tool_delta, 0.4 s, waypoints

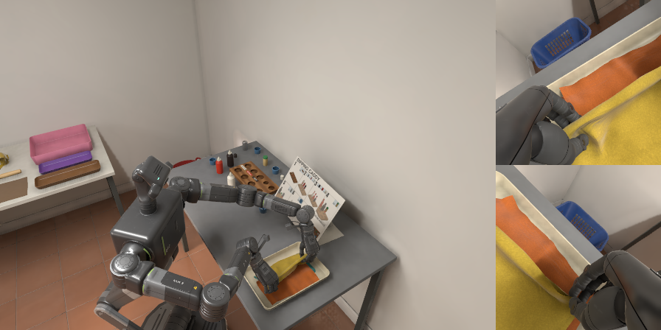R 67 1236 825, 5 100 5, 72 0 -69, 0, tips 16 45 121, 21 59 124, 4 58 124, -13 56 121, -28 57 109. L 227 1232 962, -24 97 7, -47 -18 86, 0, tips 15 -43 122, 21 -56 126, 3 -54 124, -13 -49 122, -28 -51 109. Base. Camera 1281, -1 58 81, 100 2 0

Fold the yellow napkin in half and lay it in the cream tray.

Rt500503498i500496499m500499500r500501500l500502501 L500484498509500502500t501492497i499508497m501501499r500498500l500498500 B500500500
